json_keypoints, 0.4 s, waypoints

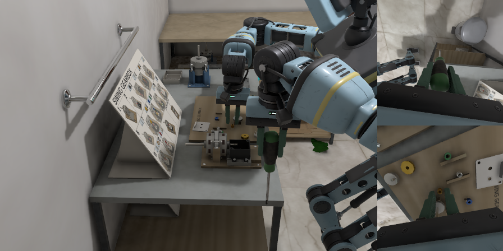R 480 -131 38, 0 0 -100, 98 -19 0, 20. L 441 349 236, -1 0 -100, 98 -19 -1, 32. Base. Camera 596 1053 721, 3 -86 -51, -100 -2 -3
{"right": {"points": [480.7, -131.2, 157.9, 460.6, -127.2, 37.9, 500.2, -134.9, 37.8]}, "left": {"points": [442.5, 348.8, 355.9, 466.2, 344.1, 235.6, 415.7, 354.1, 236.3]}, "base": [0.0, 0.0, 0.000]}

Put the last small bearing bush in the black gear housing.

{"right": {"points": [480.7, -130.8, 147.1, 460.4, -126.5, 27.2, 500.6, -134.3, 27.1]}, "left": {"points": [442.4, 348.9, 356.6, 450.7, 347.2, 236.5, 431.1, 351.1, 236.7]}, "base": [-0.2, 0.0, 0.000]}
